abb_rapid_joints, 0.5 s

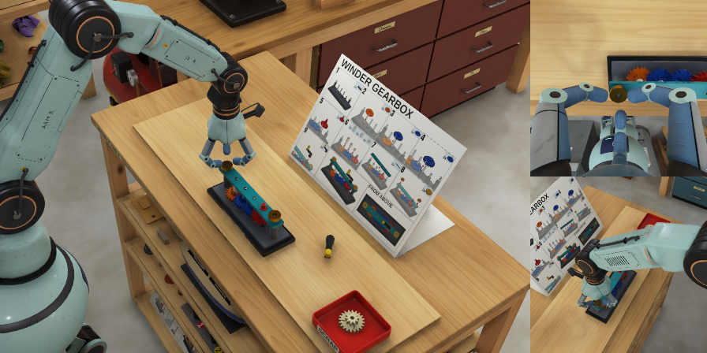R joints 9 22 104 2 47 117, 464 -73 111, 0 0 -100, -61 -80 0, 32, tips 0 -25 131, 20 11 131, -20 15 132. Torso joints 279. Base. Camera -289 -1022 1222, 49 53 -69, 75 -66 2
MoveAbsJ [9.0,21.8,103.9,2.0,46.9,117.1], vmax, fine, tool0;
g_MoveTo 32.2;
Set_thumb [0.0,-24.8,131.4];
Set_index [19.9,10.6,130.6];
Set_middle [-19.9,15.3,132.2];
Set_torso [278.7];
Set_base [0.0,0.0,0.0];

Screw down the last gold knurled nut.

MoveAbsJ [9.1,20.0,102.8,1.9,49.9,117.1], vmax, fine, tool0;
g_MoveTo 35.3;
Set_thumb [0.0,-25.6,132.4];
Set_index [22.6,13.2,132.3];
Set_middle [-21.9,13.3,132.2];
Set_base [-0.2,0.1,0.0];
